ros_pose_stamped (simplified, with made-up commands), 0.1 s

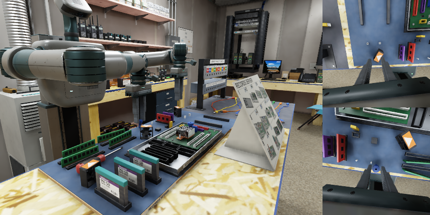R 379 122 54, 0 0 -100, 6 -100 0, 32. L 404 405 117, 0 0 -100, 16 -99 0, 32. Camera 993 -475 325, -61 75 -24, 78 63 0
right_pose: {position: {x: 0.3786, y: 0.1221, z: 0.0535}, orientation: {x: -1.000, y: -0.031, z: 0.000, w: 0.000}}
right_gripper: {position: 0.0317}
left_pose: {position: {x: 0.4043, y: 0.4054, z: 0.1166}, orientation: {x: 0.997, y: 0.082, z: -0.001, w: 0.001}}
left_gripper: {position: 0.0319}

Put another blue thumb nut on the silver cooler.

right_pose: {position: {x: 0.3783, y: 0.1226, z: 0.0508}, orientation: {x: -1.000, y: -0.031, z: 0.001, w: 0.000}}
left_pose: {position: {x: 0.4042, y: 0.4054, z: 0.1165}, orientation: {x: 0.997, y: 0.082, z: -0.001, w: 0.000}}
